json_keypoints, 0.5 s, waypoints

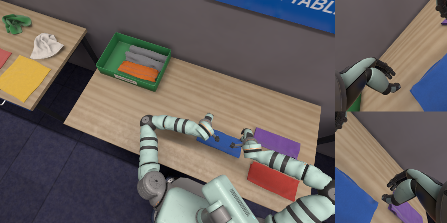R 517 -105 127, 5 -1 -100, 100 -1 5, 21, tips 13 23 104, 17 57 105, 3 56 105. L 519 99 126, 5 0 -100, -100 0 -5, 22, tips 13 -22 104, 18 -57 105, 3 -57 105. Base. Camera 159 183 1122, 31 13 -94, 39 -92 0
{"right": {"points": [510.8, -103.8, 246.6, 496.7, -104.6, 125.7, 537.8, -105.0, 127.9], "thumb": [13.0, 22.7, 104.4], "index": [17.4, 56.6, 105.1], "middle": [3.4, 56.4, 105.1]}, "left": {"points": [513.2, 98.7, 246.3, 498.6, 98.7, 125.4, 540.1, 98.5, 127.5], "thumb": [12.8, -22.4, 104.1], "index": [17.8, -56.5, 105.1], "middle": [3.3, -56.5, 105.4]}, "base": [0.0, 0.0, 0.000]}

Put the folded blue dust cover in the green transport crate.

{"right": {"points": [532.4, -117.4, 163.1, 506.6, -118.0, 43.8, 552.2, -116.6, 42.6], "thumb": [13.0, 19.7, 104.5], "index": [17.4, 58.6, 105.1], "middle": [3.3, 58.4, 105.1]}, "left": {"points": [525.0, 83.5, 163.4, 499.9, 83.0, 43.9, 545.0, 84.0, 43.0], "thumb": [12.8, -20.4, 104.1], "index": [17.8, -57.6, 105.2], "middle": [3.3, -58.5, 105.4]}, "base": [0.1, 0.2, 0.000]}
